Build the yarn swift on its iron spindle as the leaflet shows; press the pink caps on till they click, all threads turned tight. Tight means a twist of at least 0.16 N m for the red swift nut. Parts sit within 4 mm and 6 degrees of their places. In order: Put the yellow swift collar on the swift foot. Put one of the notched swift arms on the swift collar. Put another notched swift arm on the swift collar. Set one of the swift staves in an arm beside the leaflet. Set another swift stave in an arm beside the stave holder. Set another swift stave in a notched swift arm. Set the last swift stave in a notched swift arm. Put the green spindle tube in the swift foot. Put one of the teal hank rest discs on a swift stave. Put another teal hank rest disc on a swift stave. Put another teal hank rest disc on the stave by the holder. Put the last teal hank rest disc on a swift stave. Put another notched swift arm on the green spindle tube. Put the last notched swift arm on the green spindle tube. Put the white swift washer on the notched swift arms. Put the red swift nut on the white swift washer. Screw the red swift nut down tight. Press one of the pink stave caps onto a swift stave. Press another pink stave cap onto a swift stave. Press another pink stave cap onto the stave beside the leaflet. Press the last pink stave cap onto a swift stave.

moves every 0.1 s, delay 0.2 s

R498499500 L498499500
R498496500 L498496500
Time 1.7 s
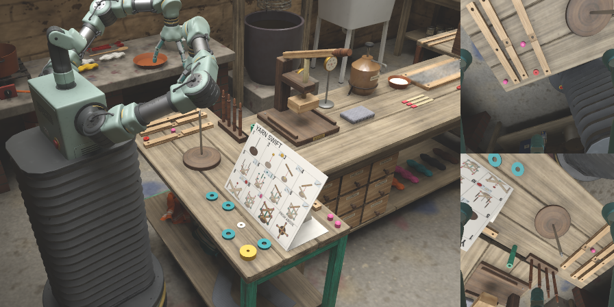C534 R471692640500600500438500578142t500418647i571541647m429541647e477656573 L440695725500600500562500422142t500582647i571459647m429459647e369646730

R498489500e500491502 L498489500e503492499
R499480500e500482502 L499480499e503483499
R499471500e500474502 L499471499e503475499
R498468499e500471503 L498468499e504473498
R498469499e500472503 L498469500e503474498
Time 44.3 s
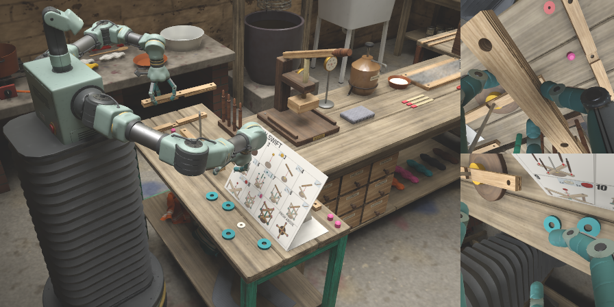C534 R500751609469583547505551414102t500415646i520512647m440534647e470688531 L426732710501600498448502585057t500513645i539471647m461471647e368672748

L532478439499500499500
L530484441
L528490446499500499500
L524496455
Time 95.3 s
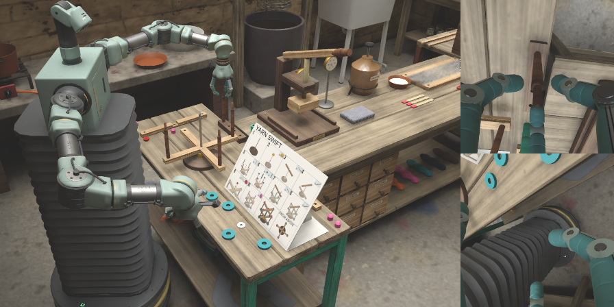C534 R467751541504583556451550429102t500415646i520512647m440534647e396688496 L491751752500600500536500593036t500526647i522487646m478487647e422680762

L498518500
L499514500
L499511500
hold
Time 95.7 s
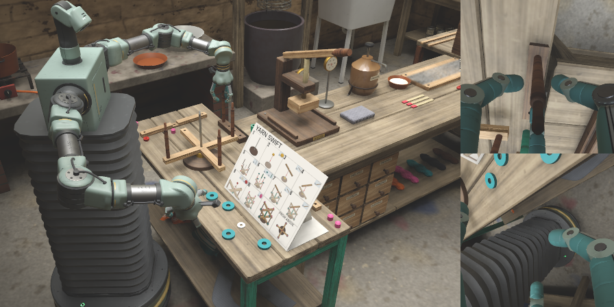C534 R467751541504583556451551429102t500415646i520512647m440534647e396688496 L491758753500600500536500593036t500526647i522487646m478487647e422683762

hold
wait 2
Lt500494500i496502501m504503500
hold
Lt500494500i496502500m504503500
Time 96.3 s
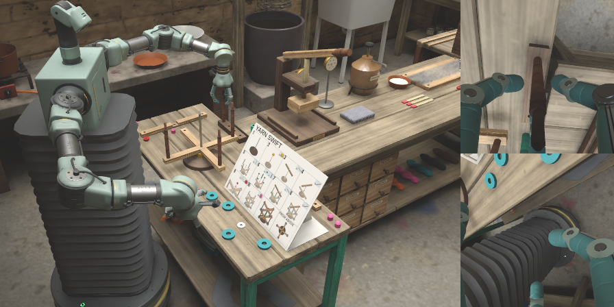C534 R467751541504583556451551429102t500415646i520512647m440534647e396688496 L491760752500600500536500593036t500526647i522487646m478487647e423684762

Lt500494500i495503500m505502500
Lt500494500i495503500m505502500
Lt500494500i495503500m505502500
Lt500494500i494503500m505503500
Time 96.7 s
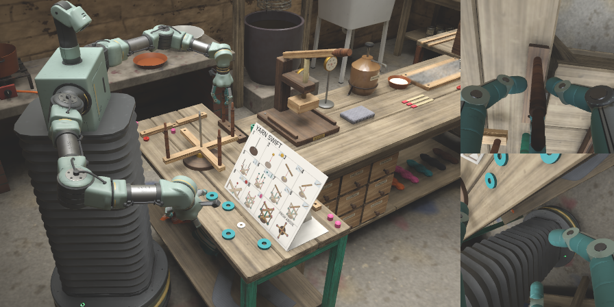C534 R467751541504583556451550429102t500415646i520512647m440534647e396688496 L491760752500600500536500593022t500517647i517490647m483490647e423684762

Lt500494500i495503500m505503500
Lt500498499i498501499m501501499
Lt500488493i484509490m515509490
Lt500478485i472516477m528516478
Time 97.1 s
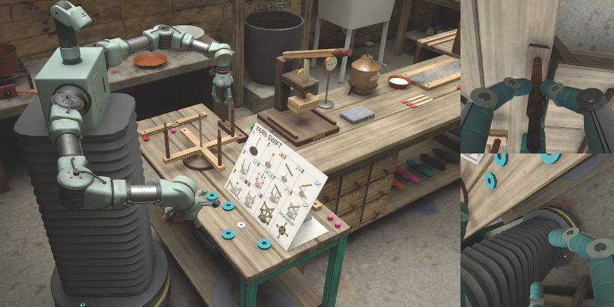C534 R467751541504583556451551429102t500415646i520512647m440534647e396688496 L491760752500600500536500593013t500512648i513493648m487492648e423684762

Lt500471479i465520468m535520469
L499499500t500473481m534520470
Li466518470
hold
